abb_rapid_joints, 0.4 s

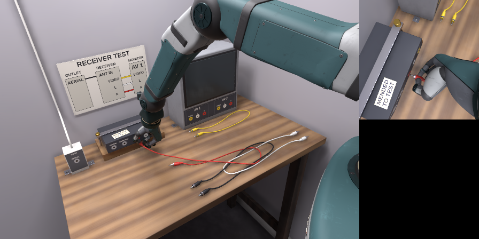R joints 10 66 75 19 123, 736 -96 38, 65 40 -64, -32 -63 -71, 0, tips 17 38 106, 18 58 108, 7 45 63. Torso joints 717. Camera 151 368 568, 54 -66 -52, -80 -59 -8
MoveAbsJ [9.8,66.4,75.2,18.9,122.7], vmax, fine, tool0;
g_MoveTo 0.0;
Set_thumb [17.2,37.6,105.8];
Set_index [18.3,58.4,107.6];
Set_middle [6.7,45.4,62.6];
Set_torso [717.4];

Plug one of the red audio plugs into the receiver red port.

MoveAbsJ [9.9,66.9,74.1,19.3,122.7], vmax, fine, tool0;
g_MoveTo 0.4;
Set_thumb [21.0,55.6,94.8];
Set_index [22.3,41.4,96.6];
Set_middle [6.8,45.4,62.7];
